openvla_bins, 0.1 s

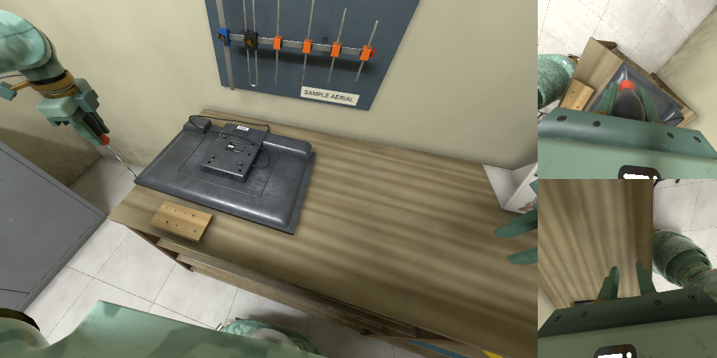R 370 98 295, -1 61 79, -20 78 -60, 30. L -439 -114 509, -4 59 81, -9 -81 58, 35. Base. Head 11 53. Camera 1262, 0 -60 -80

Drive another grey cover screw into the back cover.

128 128 128 128 128 128 69 128 128 129 128 128 127 0 128 128 128 128 128
